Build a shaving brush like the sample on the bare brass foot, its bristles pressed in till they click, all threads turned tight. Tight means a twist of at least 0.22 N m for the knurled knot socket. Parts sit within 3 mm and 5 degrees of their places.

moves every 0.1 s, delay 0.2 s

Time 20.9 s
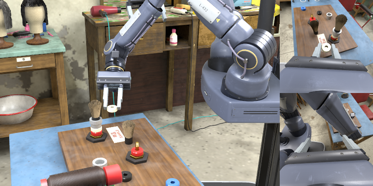C523 R507564573519563425402504478110e565499642 L478620508495559420400500505033e530524550

L518480466500519500500
L502484451500518500500
L493487442500517500500
L491490443500516500500
L495495449499516500500e499497487
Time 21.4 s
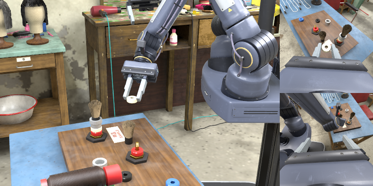C523 R507563573519563425402504478110e564499642 L491610499472559424406499534033e547508546

L501501456499515500500e494498479
L505507460499515500500e492495453
L508512462500515500500e493495426
L510516465500516500500e497500420
L511517470500516501500e500506423
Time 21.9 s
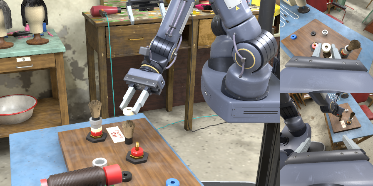C523 R507563573519563424402504478110e565499642 L489609474453559434419501558033e546504531

L510519475500514501500e503511429
L509517480500511501500e504513442
L505513489500506500500e501511466
L503508496e498507484
L501503500500501500500e497504495
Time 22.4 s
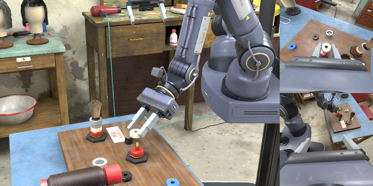C523 R507564573519563425402504478110e565499642 L494618460438558447435500576033e547507495

hold
hold
hold
hold
L501500501
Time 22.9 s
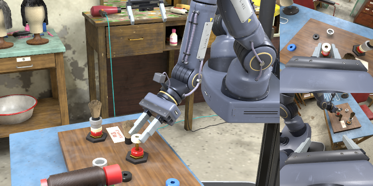C523 R507564573519563425402504478110e564499642 L495620458437558449437500578033e546509490

L501501501
L500503501e498504495
L500504500e497505493
L501505500e496506494
L501505501e495506495
L501506501e495506495
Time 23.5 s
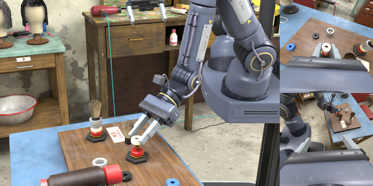C523 R507563573519563425402504478110e564499642 L495622459437558449437500577033e545510489

L501505500e495506496
L501506500e496506496
L501505501e496506495
L501505501e495506495
L501505500e495505495
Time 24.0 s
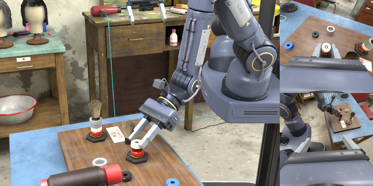C523 R507564573519563425402504478110e565499642 L494625459437559449437500578033e543513487

L501506500e495506495
L501504500e497505496
L501501501
hold
hold
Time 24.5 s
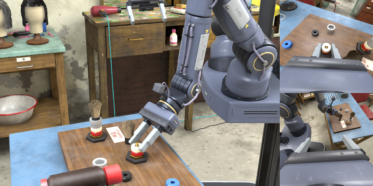C523 R507564573519563425402504478110e564499642 L495628459437558449437500577033e541516484

L501501501500500500513
hold
hold
hold
hold
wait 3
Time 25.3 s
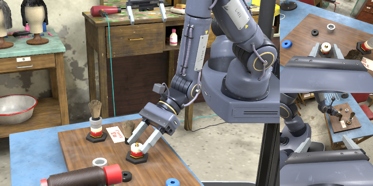C523 R507564573519563425402504478110e564499642 L495628459437558449437500577046e541516484

L500488499501499499500e515489499
L498479497503497498503e528480499
L494481494508494496500e531480498
L490492492512491493504e520487503
L487499491514489491500e506491510
L486502493514489491500e495494518
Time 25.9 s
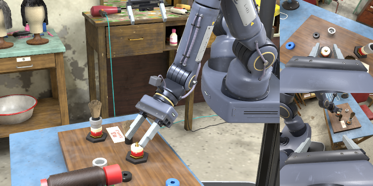C523 R507563573519563425402504478110e564499642 L493622457443565450432497573050e549511483

L489501495512491493500e489497521
L494501497509494495500e487498523
L497500497506495497500e484499527
L495499496505495497500e487501518
L494499496505495497503e496503498
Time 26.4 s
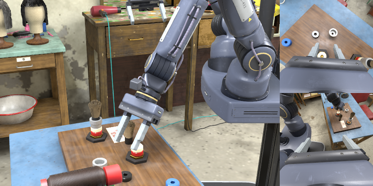C523 R507563573519563425402504478110e564499642 L487623454459581457421493561050e548508492

L494501496507494496500e505505478
L494502495509493495500
L492502496510493494504
L491501495512491493500
L489502495513490491500
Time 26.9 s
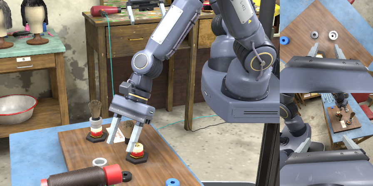C523 R507564573519563425402504478110e565499642 L483623451469588463415491551054e547509489

L487501493515489491500
L486501494515489491503
L486500494515489492500e489528476
L487500495515489492500e489533474
L489501495513490493500e489533476
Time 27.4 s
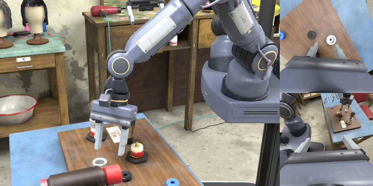C523 R507563573519563425402504478110e565499642 L476624448488598482406495533057e545519476

L491503496510492494500e489530482
L494505497506495496500e491523488
L498506499503497498500e495515492
L500503500
hold
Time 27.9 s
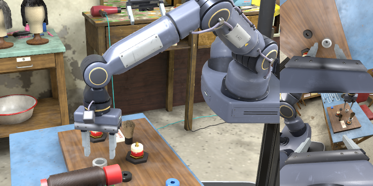C523 R507564572519563425402504478110e565499642 L471626445500600500402500519057e540533465

hold
L501499501
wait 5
L501499502
hold
hold
hold
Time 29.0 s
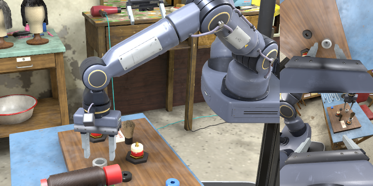C523 R507564572519563425402504478110e565499642 L471627445500600500402500518057e540535464

L500509501e498509495
L500518500e497516492
L501519500e497515493
L501512500
L501506501
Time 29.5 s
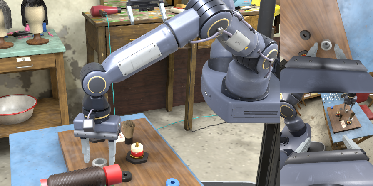C523 R507564573519563425402504478110e565499642 L471632445500600500402500518057e539538462

L501502501
hold
L501498501500500500473
hold
hold
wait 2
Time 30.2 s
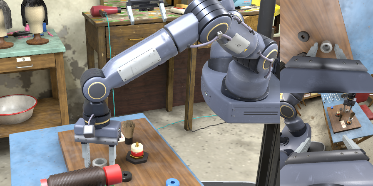C523 R507564572519563425402504478110e565499642 L471635445500600500402500518057e539540462

hold
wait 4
L504491503500498500500
L508482505500494500500
L515478509500489500500
L522480512500484500500
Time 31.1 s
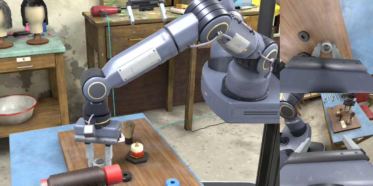C523 R507564572519563425402504478110e565499642 L471634446500600500402500518036e539539462

L526482514500481500500
L526483514500480500500
L526483515500479500500
L525484515500480500500
L526484515500480499500
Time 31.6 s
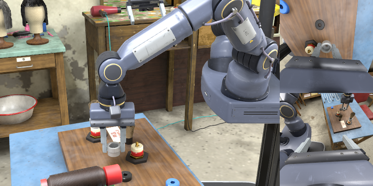C523 R507564572519563425402504478110e565499642 L482624451500600500401500490036e548526465

L525485514500481499500
L522492513500484500500
L517501510500487500500
L509506506
L504507502500497500500
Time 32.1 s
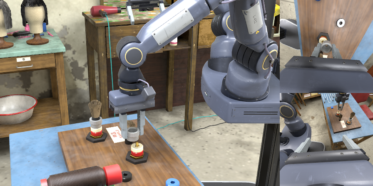C523 R507563573519563425402504478110e565499642 L494618458500600500409500458036e557515471

hold
L501501500500500500500
hold
L501499501
hold
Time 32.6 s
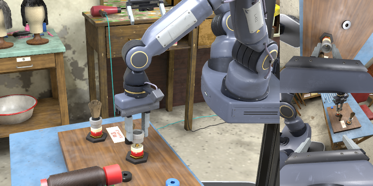C523 R507564573519563425402504478110e565499642 L496620459500600500413500451036e558514471

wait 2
L501500501
L500501501
L500503501
L500504501
L501505501
L501505501
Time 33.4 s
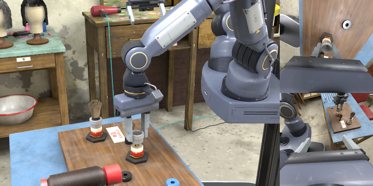C523 R507564573519563425402504478110e565499642 L496621460500600500412500452036e557515471

L501504500
hold
L501499501
hold
hold
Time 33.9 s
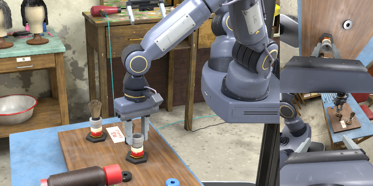C523 R507564573519563425402504478110e565499642 L496623460500600500412500452036e556516470

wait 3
L501499501500522500505
L501499501500544500500
L502499500500555500500
L502499501501556500500
L502499501501556500500
L502499501500555500500
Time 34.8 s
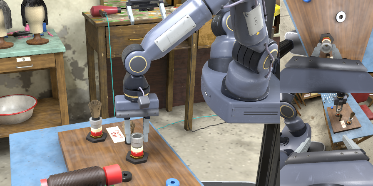C523 R507564572519563425402504478110e565499642 L496623460500600500400500497036e557517468

L502499500500556500500
L502499500500556500500
L502499500500556500500
L502499500500556500500
L501499500500556500500
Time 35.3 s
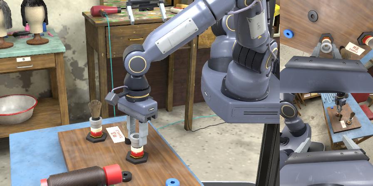C523 R507564573519563425402504478110e565499642 L496623460500600500443500582036e560520463

L501499500500556500500
L501499500500556500500
L501499500500555500500
L501499500500556500500
L501499500500556500500
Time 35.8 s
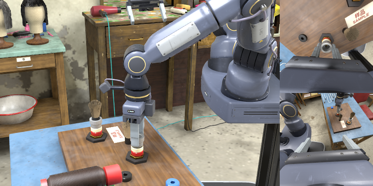C523 R507564573519563425402504478110e565499642 L496624459500600500537500593036e563523458

L501499500500556500500
L501499500500555500500
L501499500500556500500
L500499501500557499500
L500499501500555499500
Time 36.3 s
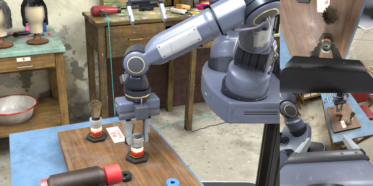C523 R507564573519563425402504478110e565499642 L496624459499600500598501522036e566528454

L501499501499557500500
L501499501500555500500
L501499501500555500500e503515490
L501499501500556500500
L501499501500553500511
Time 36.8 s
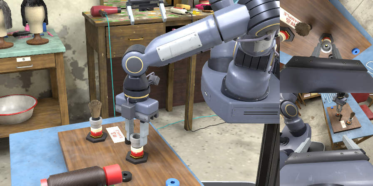C523 R507564573519563425402504478110e565499642 L495624459500600500572500430036e567534449

L501499501500538500500
L501499501499521500500
L501499501499508500500
hold
hold
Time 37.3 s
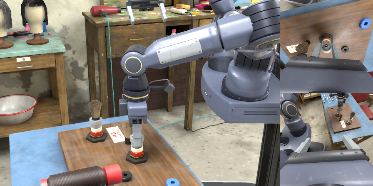C523 R507564572519563425402504478110e565499642 L495624459500600500505500400037e569539446

hold
hold
L501499501500477500500
L501499501500454500500
L501499501500441500500
L501499501500441500500
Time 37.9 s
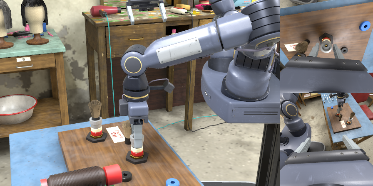C523 R507564572519563425402504478110e564499642 L495624459500600500524500403047e568539446

L501499501500442500500
L501498500500441500500
L501499500500441500500
L501499501500440500500
L501499501500442500500
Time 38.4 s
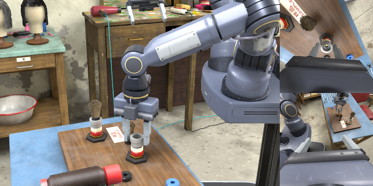C523 R507564572519563425402504478110e565499642 L495624459500600500596500472047e566532451

L501498501500441500500
L501499501499440500500
L501499501499441500500
L501499501500441500500
L502499501500440500500
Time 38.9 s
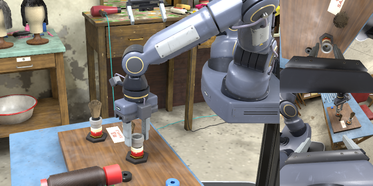C523 R507564573519563425402504478110e565499642 L495624459500600500574500568047e564526456

L501499500500441500500
L501499500499441500500e496494508
L501499501499441500500
L502499501500441500500
L501498501500441500500
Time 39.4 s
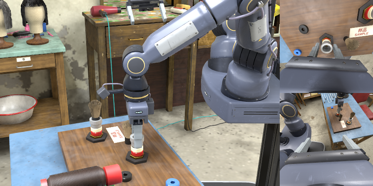C523 R507564573519563425402504478110e565499642 L496624459500600500477500597047e561522461

L501499501500440500500
L501499501499441500500
L501499500499441500500
L501499500500440500500
L501499501500441500500
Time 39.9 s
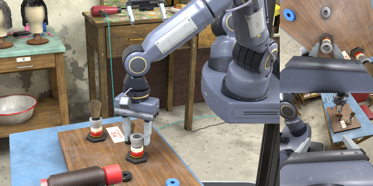C523 R507564573519563425402504478110e565499642 L496624459500600500405500530047e559518466

L501499501500440500500
L501499501500442500500
L501499500500441500500e497498504
L501499501500444500484
L501499501500460500500
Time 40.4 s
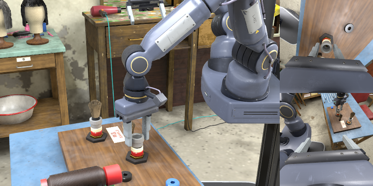C523 R507564573519563425402504478110e565499642 L496624459500600500426500433047e556516471

L501499501
L501499500500515500500
L501499500500542500500
L501499500500557500500
L501499500500558500500
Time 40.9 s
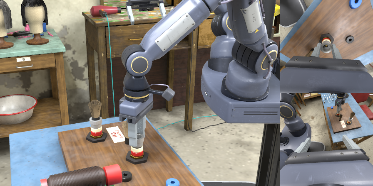C523 R507564573519563425402504478110e565499642 L496624459500600500448500414037e555515472

L501499501500559500500
L501499501500560501500
L501499501500560501500e507508487
L501499501500560500500
L501499501500559500500
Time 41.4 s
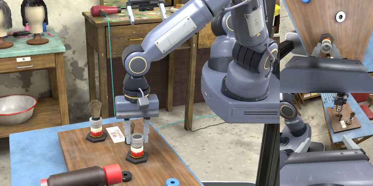C523 R507564573519563425402504478110e565499642 L496624459500600500400500501037e558518467

L501499501500559500500
L501499501500559501500
L501499501500559500500
L501499501500560500500
L501499501501559500500
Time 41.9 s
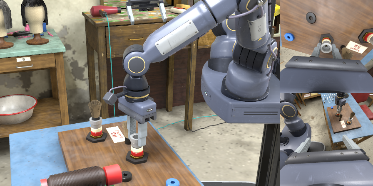C523 R507564573519563425402504478110e565499642 L496624459500600500450500587037e561521461

L501499501501558500500
L501499501500558500500
L501499501500560500500
L501499501501559500500
L501499501501559500500
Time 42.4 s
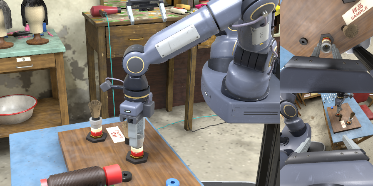C523 R507564572519563425402504478110e565499642 L496624459500600499550501587037e564526457

L501499501500559500500
L501499501500559500500e505514488
L501499501500559500500
L501499500500560500500
L501499501500559500500
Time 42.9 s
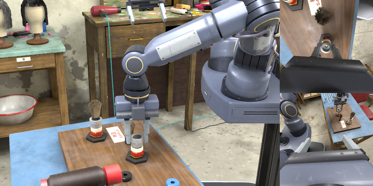C523 R507563573519563425402504478110e565499642 L496624459500600500600500500037e566531451

L501499501500560500500
L501499501500560500500
L501499501500558500500
L501499500500556500510
L501499500500540500500
